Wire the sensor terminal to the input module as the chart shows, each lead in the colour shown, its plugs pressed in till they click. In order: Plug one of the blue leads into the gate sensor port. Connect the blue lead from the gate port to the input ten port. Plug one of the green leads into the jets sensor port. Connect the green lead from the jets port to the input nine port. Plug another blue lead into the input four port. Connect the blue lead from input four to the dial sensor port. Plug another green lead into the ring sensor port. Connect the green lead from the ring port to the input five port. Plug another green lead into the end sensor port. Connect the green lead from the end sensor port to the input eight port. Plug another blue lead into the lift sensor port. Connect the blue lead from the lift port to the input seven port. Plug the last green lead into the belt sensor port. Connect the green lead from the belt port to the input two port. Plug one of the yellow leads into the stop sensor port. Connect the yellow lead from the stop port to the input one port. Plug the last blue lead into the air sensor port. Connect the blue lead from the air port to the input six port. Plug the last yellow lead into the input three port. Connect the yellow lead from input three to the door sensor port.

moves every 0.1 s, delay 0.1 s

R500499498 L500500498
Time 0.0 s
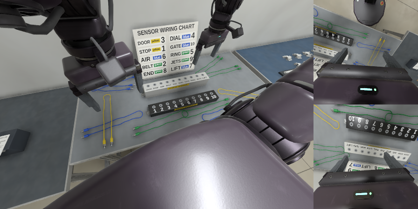C558 R558581366500600500413500450110e589497298 L474559292500600500413500450110e428478225 E470558

E510501
E536502
L499499499 E568504
E592506
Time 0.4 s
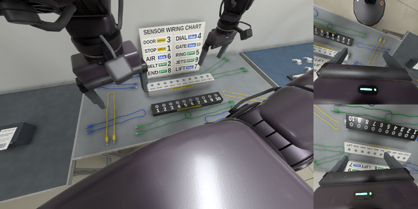C559 R574581357500600500408500461110e597497286 L482559295500600500408500461110e427477234 E477559

R499499499 E598506
E583505
E552503
hold
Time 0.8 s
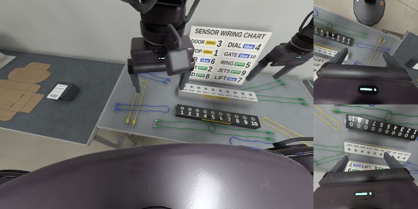C560 R614581322500600500400500498110e609496247 L505559297500600500400500498110e432477260 E498560

hold
hold
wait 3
L499499498
R499495498e500496502 L499496498e501496501
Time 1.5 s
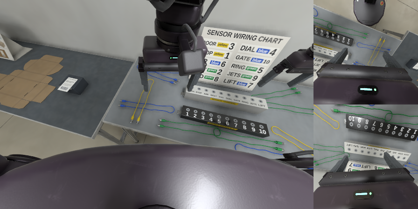C560 R617581319500600500400500501110e609496244 L507559297500600500400500501110e433477263 E500560

R499488498e500490502 L499489499e501490501
R499482499e500483502 L498483499e501483501
R498477499e499479502 L498478498e502479500
R498473499e498477502 L499473498e502478498
